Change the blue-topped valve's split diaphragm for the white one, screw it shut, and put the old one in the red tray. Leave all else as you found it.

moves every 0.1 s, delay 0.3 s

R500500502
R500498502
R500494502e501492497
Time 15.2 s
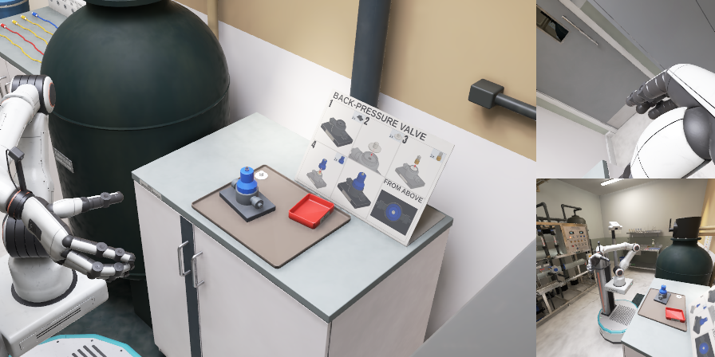C536 R429723510591523533528526407136t521485675i530648677m506649678r482650673l460647646e353709626

R500489501e501485497
R500484501e501479497
R500480502e501477497
R500476502e501476497
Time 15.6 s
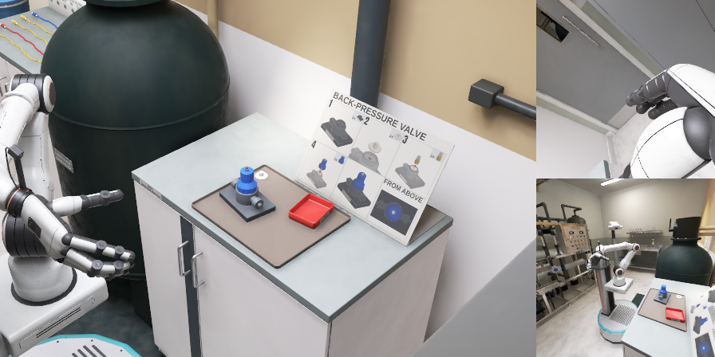C536 R429721510591523534528526407136t521485675i530648677m506649678r482650673l460647646e353708626

R500474502e501476496
R500477502e501477496
R500479502e501477497
R500482502e501477497
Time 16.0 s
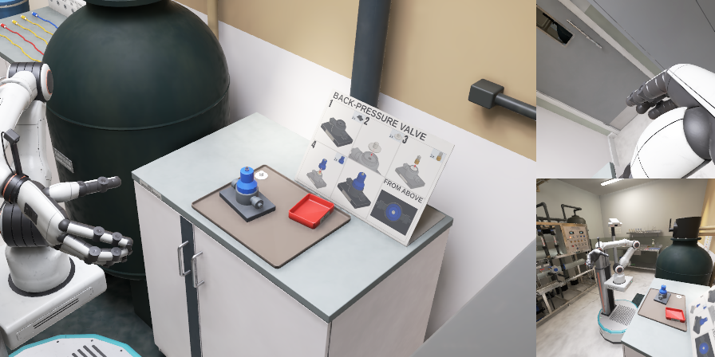C536 R429711510591523533527526407136t521485675i530648677m506649678r482650673l460647646e353699626

R500481502e501476497
R500479502e501475496
R500479501e500476496
R500480501e500477496
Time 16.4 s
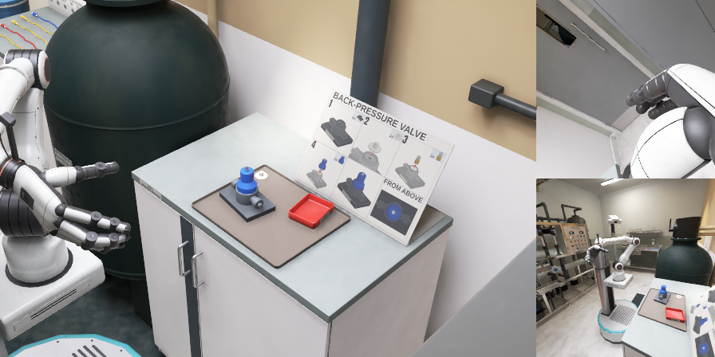C536 R429702510591523534527526407136t521485675i530648677m506649678r482650673l460647646e353691626

R500480502e500477496
R500479502e501476497
R500479502e501476497
R500480502e500476497
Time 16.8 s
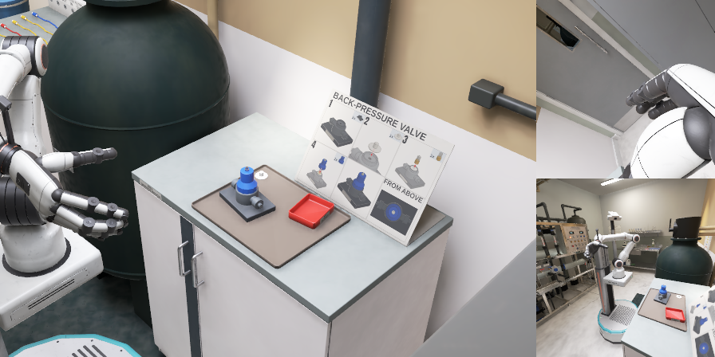C536 R429693510591523533527526407136t521485675i530648677m506649678r482650673l460647646e353682625

R500480502e500476497
R500480502e500476496
R500478502e501476496
R500480502e501476497
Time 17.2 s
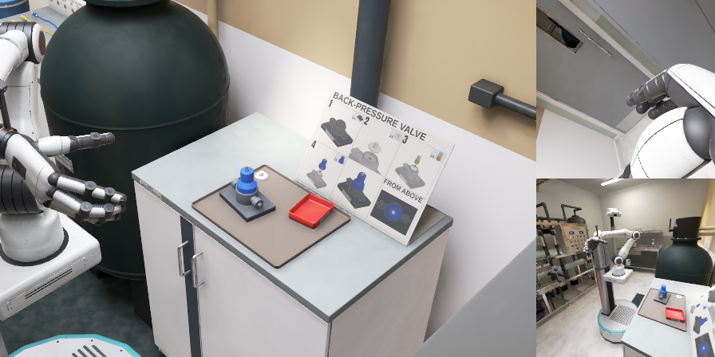C536 R429684510591523533527526407136t521485675i530648677m506649678r482650673l460647646e353673626

R500483502e500476497
R501488502e500478497
R500493502e500486497
hold
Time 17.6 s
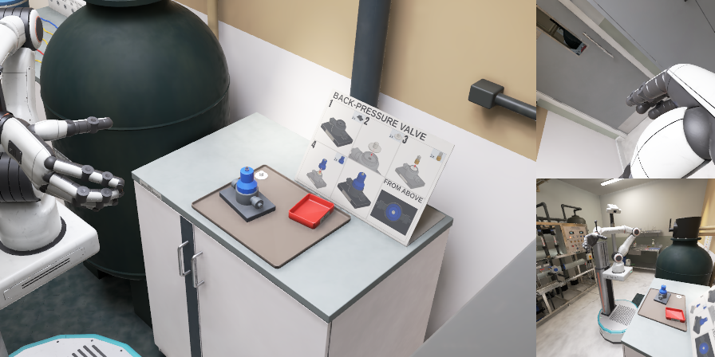C536 R429675510591523533527526407136t521485675i530648677m506649678r482650673l460647646e353664625

hold
hold
hold
hold
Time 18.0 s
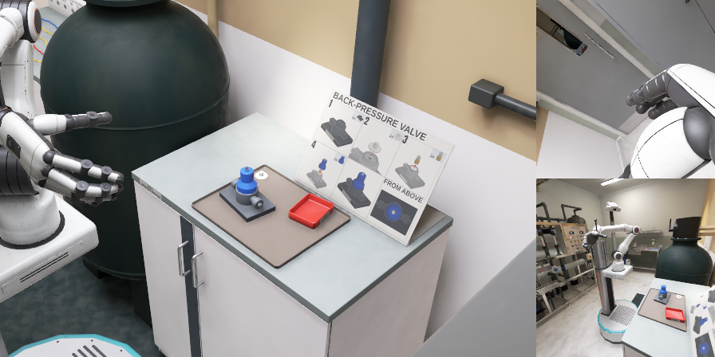C536 R429673510591523533527526407136t521485675i530648677m506649678r482650673l460647646e353659626

hold
Ri501500500r500491501l500499501
Ri502500500m502500500r500454496l502475509
Ri503500500m503500500r502414462l507431500
Rr503422433l510411464
Rr503457429l507438436
Ri501500500l503477441
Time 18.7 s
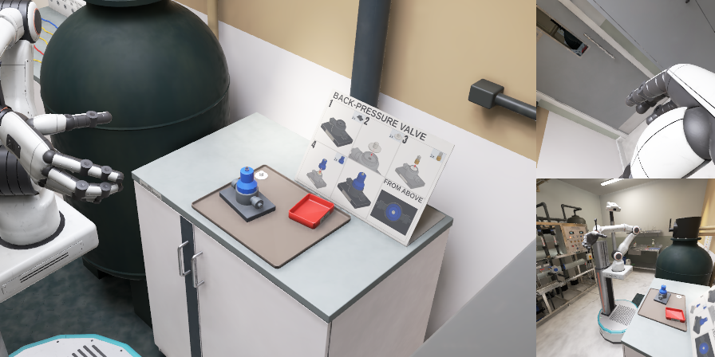C536 R429673510591523533527526407136t521485675i531648677m507649678r482620672l461633652e353659626

Rl500501472
Rl501500495
Rr500500498l501500497
R501500503
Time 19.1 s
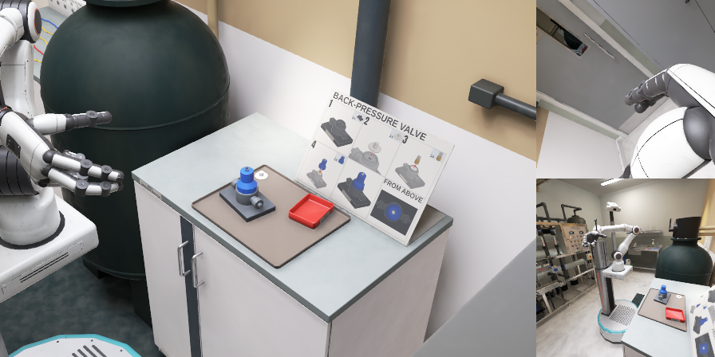C536 R429673510591523533527526407136t521484675i533648677m509649678r486557597l469555590e353659626

R502500504501499500500
R503500505502498501500l500500498
R504501505502497501500
R505501506502497501500
R507501508503496502500
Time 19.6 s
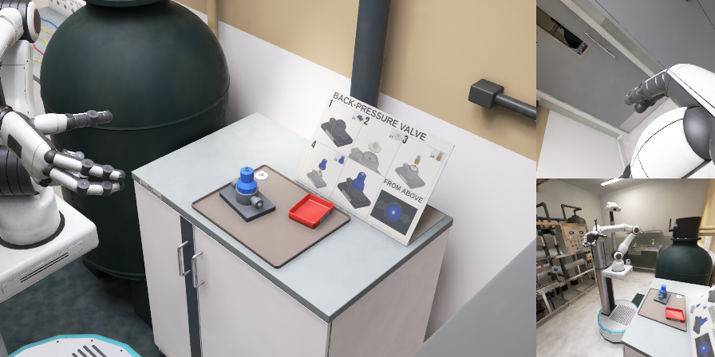C536 R429673511591522535528527408136t521484675i534648677m509649678r486557594l470555586e353659626

R508501509504496503500
R508502510505495503500
R509502511506494503500
R510502511506494504500
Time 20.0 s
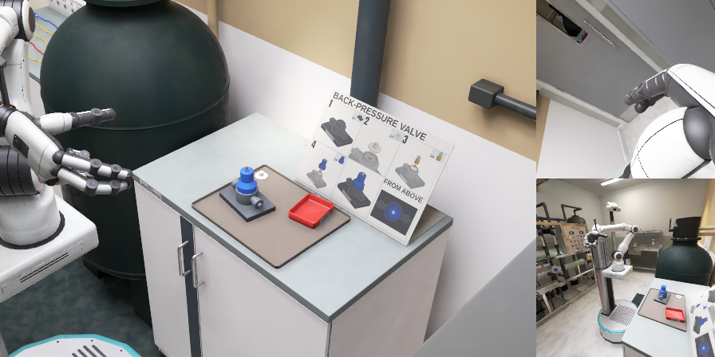C536 R432673513588523540532532411136t521484675i534648677m509649678r486557594l470555585e351657623

R511503513507493504500
R511504514507493505500
R511505515508493506500
R512504516508492507500
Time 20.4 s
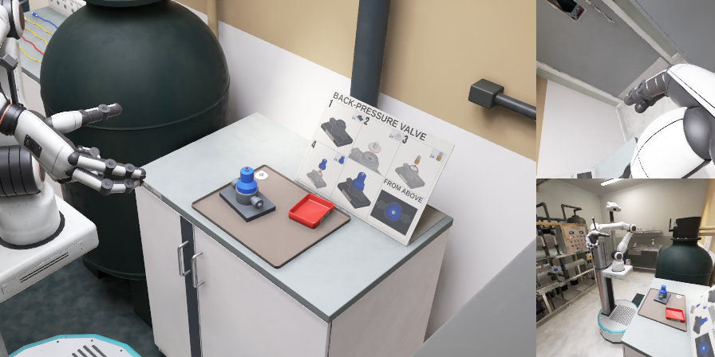C536 R436675518583524550538542417136t521484675i534648677m509649678r486557594l470555585e346654619

R512505516508492507500
R512505516508492508500
R513506518508492509500
R513507519508492510500
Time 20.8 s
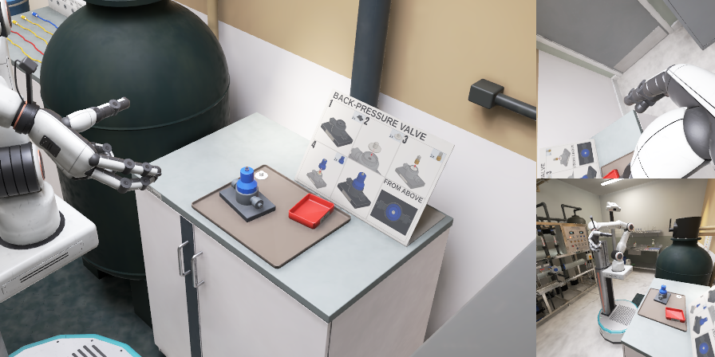C536 R440677525575524562542555428136t521484675i534648677m509649678r486557594l470555585e342650611

R512508519508492511500
R512508519507492512500
R513509520507492513500
R513510521507492513500
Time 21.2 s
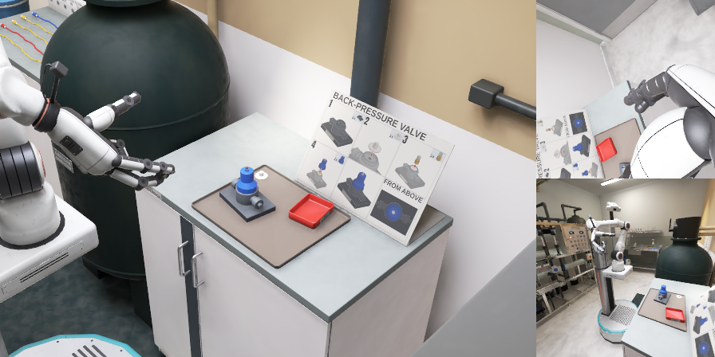C536 R445680533563526574541570441136t521484675i534648677m509649678r486557594l470555585e339646602

R513511520506493514500
R513511521505493515500
R513511522503493516500
R513512522502494516500
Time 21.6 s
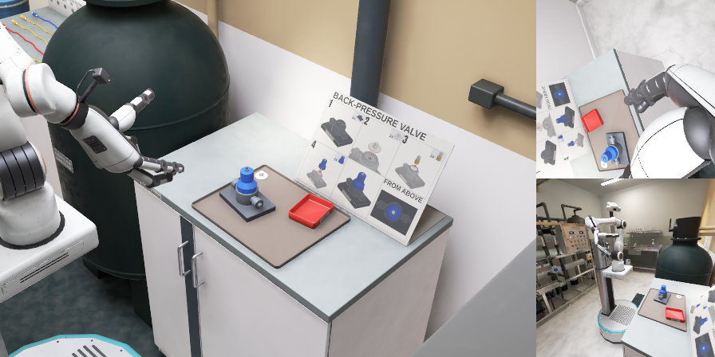C536 R450684542548528583532582453136t521484675i534648677m509649678r486557594l470555585e339641590

R513513523502494516500
R512513522501495516500
R513514523499495517500
R513514523498495517500
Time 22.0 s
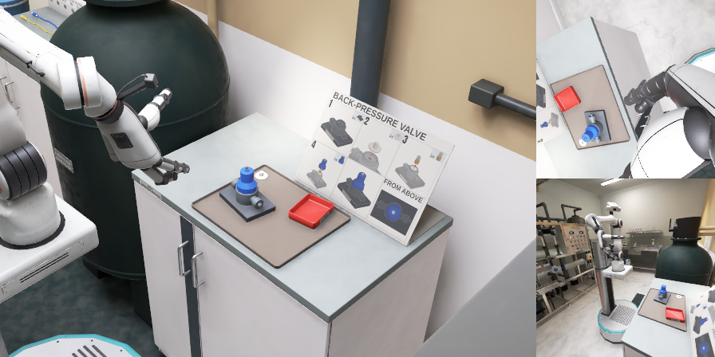C536 R455690551532535588514590459136t521484675i534648677m509649678r486557594l470555585e343638578

R514515524496496516500
R513515524495497515500
R513515525494497515500
R514515525493497514500
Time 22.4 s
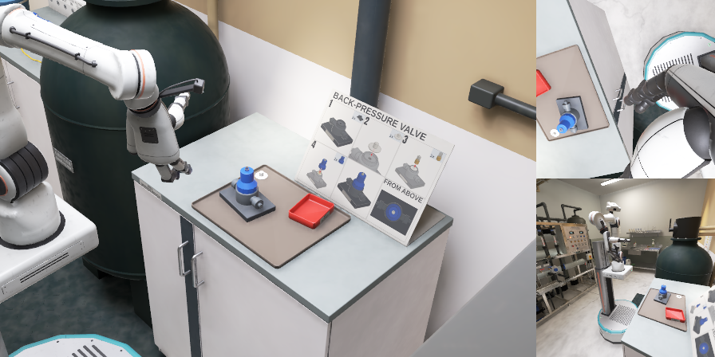C536 R459696561515543589493590457136t521484675i534648677m509649678r486557594l470555585e352636569

R514516526491498513500
R513516527490498512500
R513515528489499511500
R513514528489499510500
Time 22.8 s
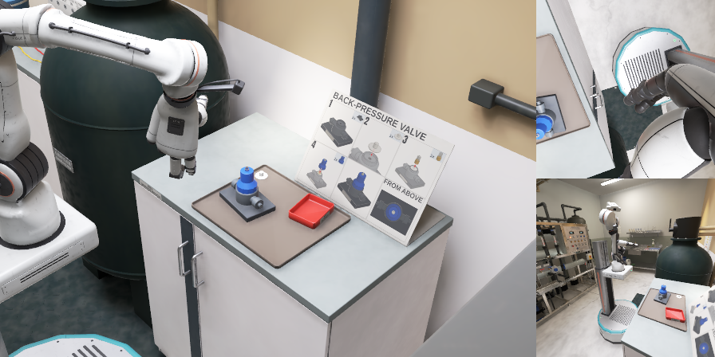C536 R464704571501555584476581447136t521484675i534648677m509649678r486557594l470555585e364637564

R512514528489499509500
R511514529488500507500
R511514531487500506500
R510514532487500505500
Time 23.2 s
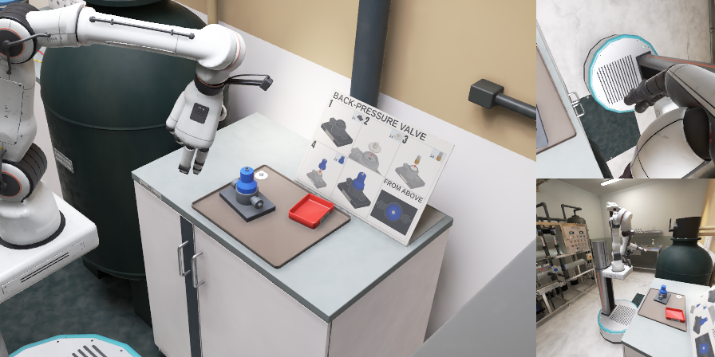C536 R468711582489568573465566433136t521484675i534648677m509649678r486557594l470555585e377639565

R510514531487500503500
R509513532487500502500
R507511532488500501500
R506511532488500500500
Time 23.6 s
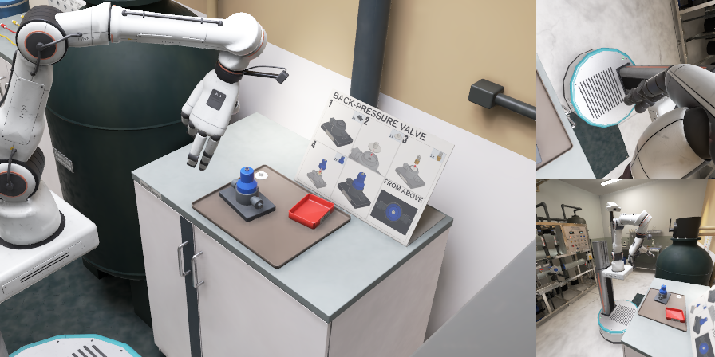C536 R472718593482580557460547421136t521484675i534648677m509649678r486557594l470555585e388642570

R506511532488501499500
R505511531489501498500
R503510531489500498500
R502509530490500497500
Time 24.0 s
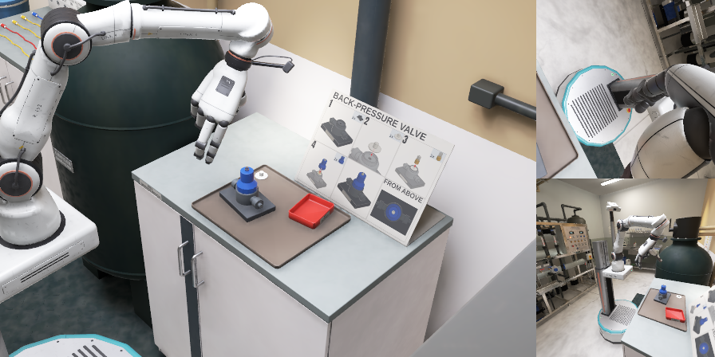C536 R475723606481590539460529413136t521484675i534648677m509649678r486557594l470555585e396646578

R502508529491500496500
R501508528492500496500
R500508527492500496500
R499507526492500496500
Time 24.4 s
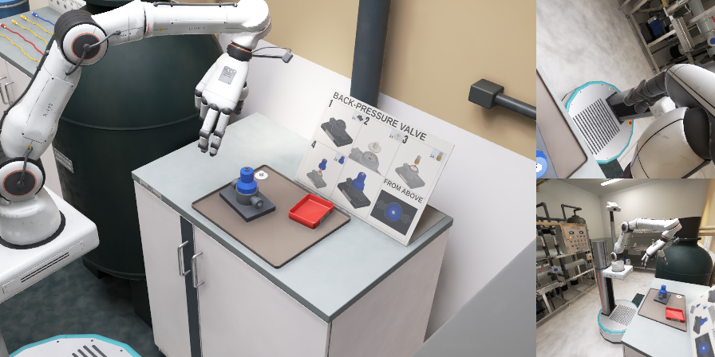C536 R476728618485596523460516410136t521484675i534648677m509649678r486557594l470555585e401651588

R498506524493500496500
R499506522495500496500
R498505520496500496500
R498505519496500496500
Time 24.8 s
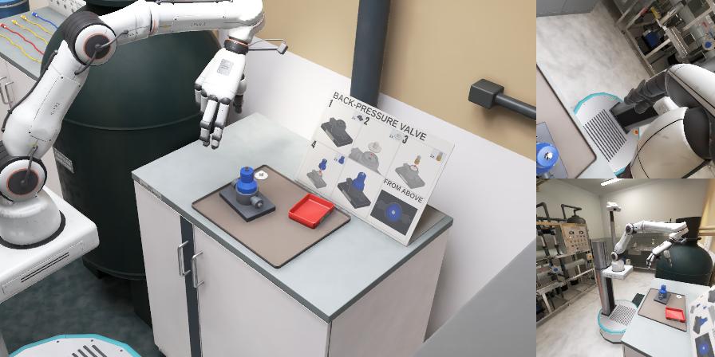C536 R476731628491599511461506408136t521484675i534648677m509649678r486557594l470555585e403655596

R498504516496500497500
R498503514497500497500
R499503511498500498500
R499502509498500498500
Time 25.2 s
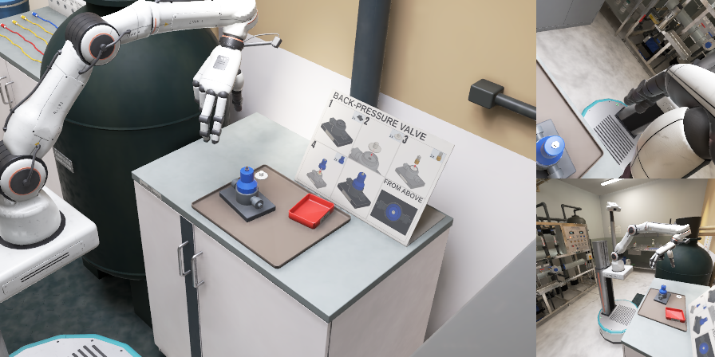C536 R475733635496600504461502408136t521484675i534648677m509649678r486557594l470555585e404658602

R499502507
hold
hold
hold
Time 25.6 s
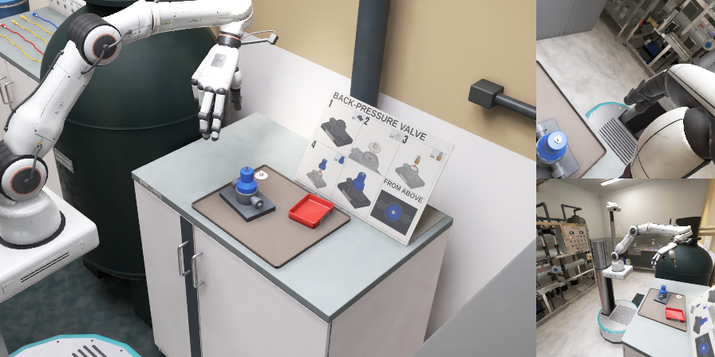C536 R475734639500600500461500408136t521484675i534648677m509649678r486557594l470555585e404660605

hold
R500501502
R500501503
R500501504
R500501503
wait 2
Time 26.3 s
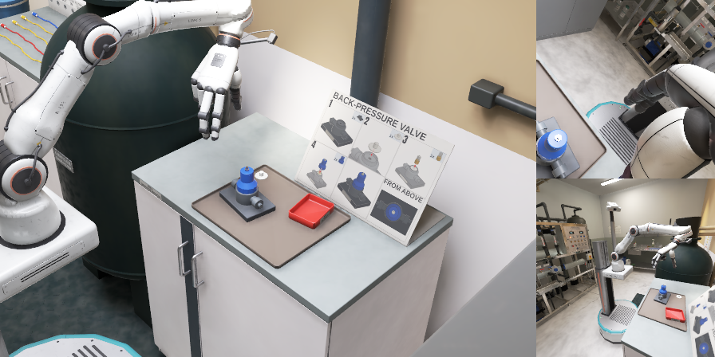C536 R474734639500600500461500408136t521484675i534648677m509649678r486557594l470555585e404660606

R501506502t500503501i500494501m500497500
R501512502t500508501i500488501m500491500
R500518502499500500500t500512501i500486501m500488500
R500520501t500511501i500489500m500488500
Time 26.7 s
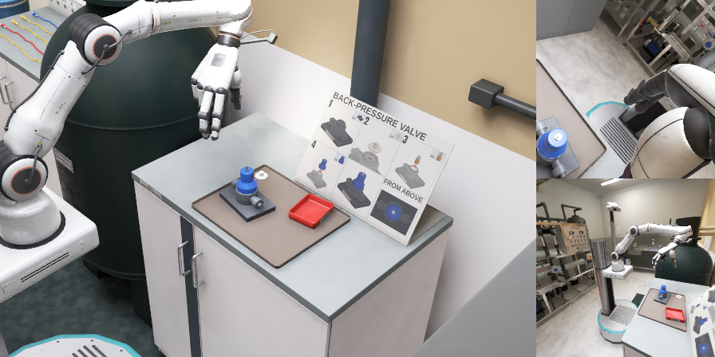C536 R475734639500600501461500408136t521484675i534648677m509649678r486557594l470555585e404661606

R500518502t500512500i500489500m500488500
R500512502t500511500i500489500m500488500
R500506501t500511500i500489500m500488500
R500502501t500511500i500489500m500488500
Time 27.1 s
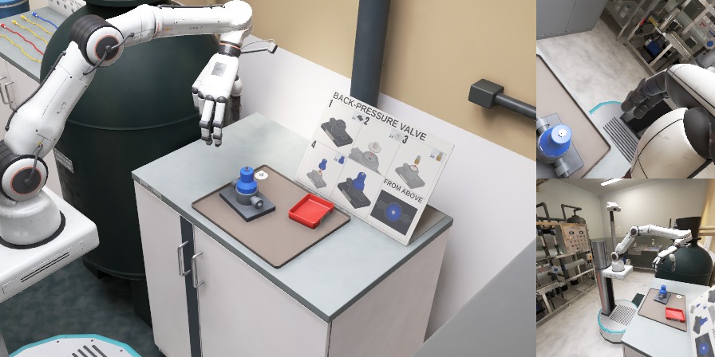C536 R475742639500600500461500408116t522497677i533632678m509636678r486557594l470555585e404662607

Rt500511500i500489500m500488500
Rt500510500i500489500m500488500
Rt500510500i500489500m500488500
Rt500510500i500495500m501495500
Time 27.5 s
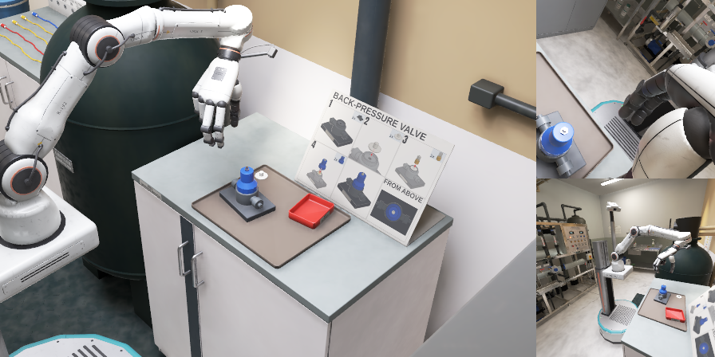C536 R475744639500600500461500408087t521511677i533618678m508620678r486557594l470555585e405662607

Rt500509500i500496500m501495500
Rt500502499i500496499r500500499
Rt501514498i499490499m499489498r500501496l501501497
R501502501t500500499i500499500m500499500r500500499l501500500
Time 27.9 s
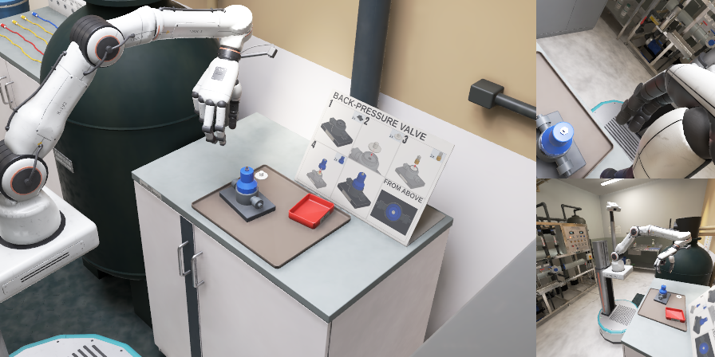C536 R475744639500600500461500408063t521523677i533607678m509608678r486557594l470555585e405662607

R505507499t501513498i500496499m500494498r500500498l500500499
R509513495t499495501i501505500m500504501r500500502l500500502
R516522490l500500501
R522529487
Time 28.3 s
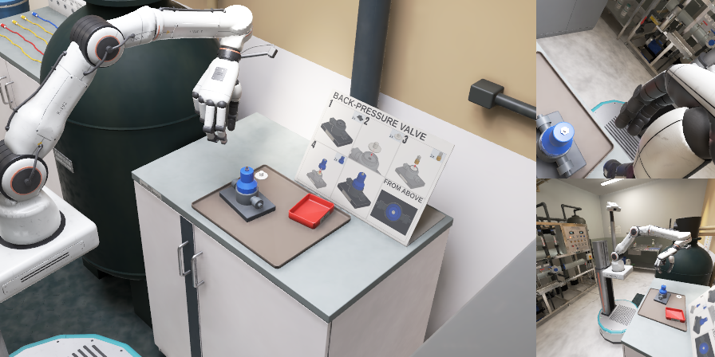C536 R475744639500600500461500408049t522531676i533601678m509602677r486557592l470556583e405662607

R526535484
R526537484500500499500
R518536489
R510532495t500503500i500498500m500497500
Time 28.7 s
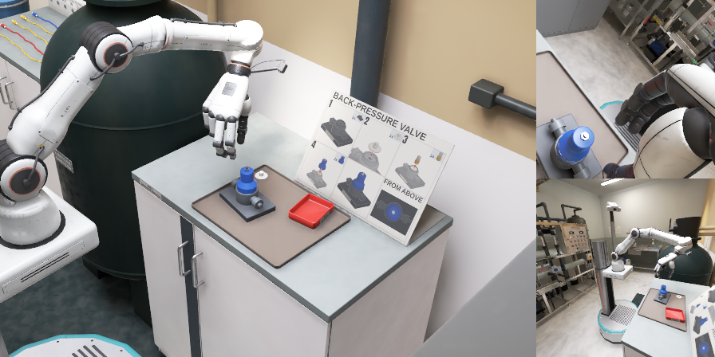C536 R483755634499600500461499408055t521528676i534604678m509605678r486557594l470555585e409666607

R503524500t500505500i500496500m500495500
R501517501500503499500t500505500
R500509501500521499500t500504500i500496500m500497500
R500504501501540500500t501508499i499497500m500496499r500500499l500500499
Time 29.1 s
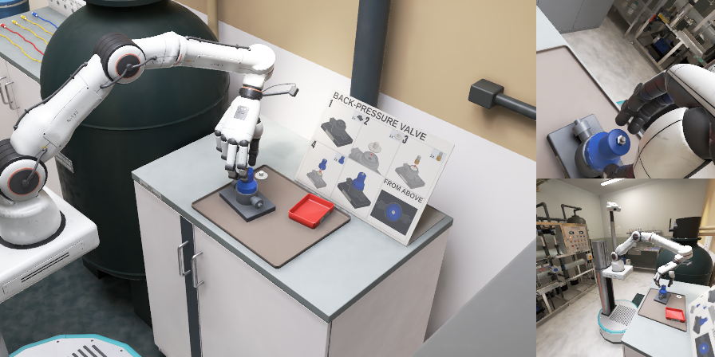C536 R489769630500600500461500408053t521529676i534604678m509604678r486557594l470555585e416673607

R501502500501549500500t500501500i500500501m500499500r500500501l501500500
R501501500501551500500t500505499i500498500m500497499r500500499l500500499
R500500501501549500500t501516497i499492499m500492498r500500497l501501497
R500500500502547500500t500503501i500495500m500496501r499500500l500500501
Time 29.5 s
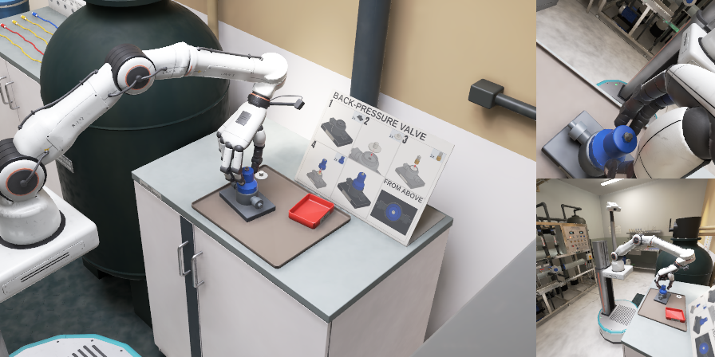C536 R489772630501600499429500430041t522536676i533599678m509598677r486557593l470555584e422679607

R500500500502531500500t500495501i500496500m500497501r500500501l500500501
R499500500502514500500i501503501m500498502
Rm500495500r500500501
R500500501501499500500t500499500m500495500
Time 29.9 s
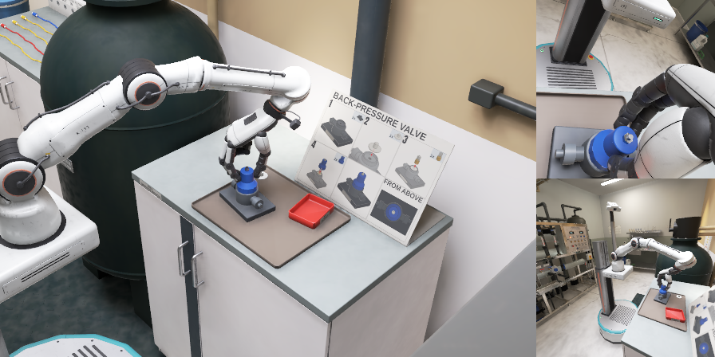C536 R490772629500600499400500493033t520539676i533594678m509593677r486557592l470556583e429685599

Rm500494500
Rt500506499i500496499m500498499
Rt502521495i499489497m500491496r500500497l501500498
Rt503535489i498482495m499485492r500500496l501501496
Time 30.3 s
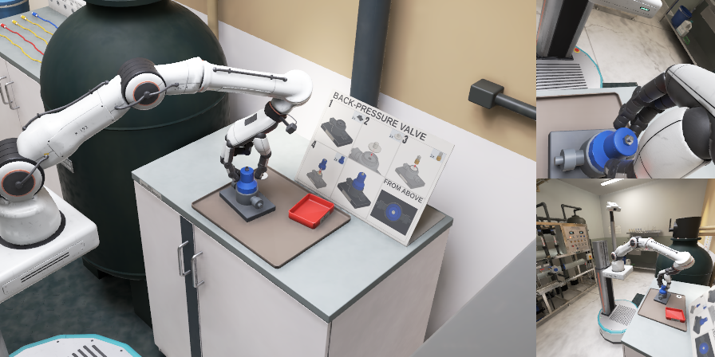C536 R490772629500600500400500497037t521535677i534597678m509589678r486557594l469556584e430684597

Rt503531490i498487496r500500496
Rt502524493i498491497m499486494r500500496l501501496
R501500502t503528492i498489497m500484494r500500496l501501497
R501500502499494500500t504532490i498487497m500483493r500501496l501501497
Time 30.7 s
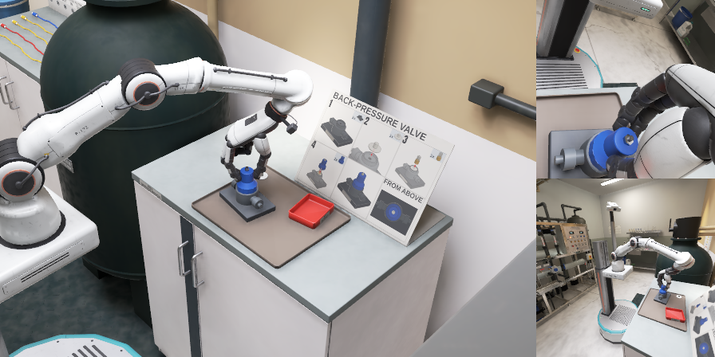C536 R490772629500600500400500497028t521540676i534590677m508588678r486557591l470556582e430684597

R501500502499486500500t503527492i499489497m500485494r500501496l500501497
R501501502499478499500t502525492r500501496l500501497
R501501501499471499500t500527492i498486496r500501496l500501497
R501500501499461499500t498530490i498483495m500485493r500501496l500501497
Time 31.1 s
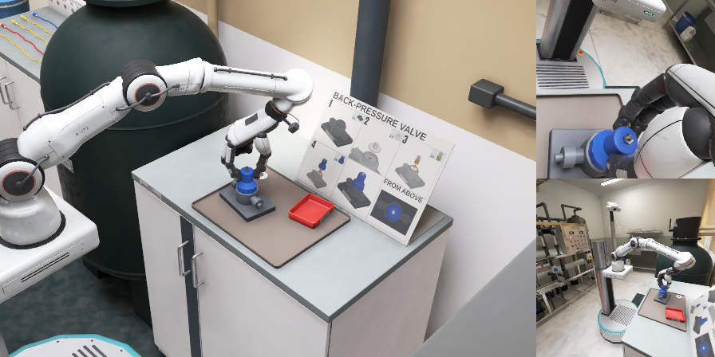C536 R490772630500600500400500491028t523541676i533591678m508588678r486558586l470557578e430685597

R501500500498452499500t496533488i498480494m500484492l500501497
R502500501498447499500t496534487i498479493m500483492r499502498
R502500501498446499500t497534487
R502500502498447499500m499480491r499502499
